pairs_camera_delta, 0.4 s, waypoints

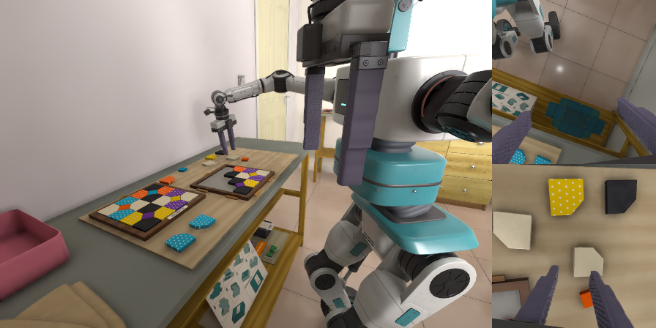R -83 -70 1101, 15 87 48, 60 -46 65, 46. L 113 -13 309, 3 94 35, 3 34 -94, 128. Base. Camera 1180, -4 -94 -34

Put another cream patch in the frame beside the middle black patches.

R: position x=+2 y=-3 z=+17 rotation rx=+0.9 ry=+32.5 rz=+12.5
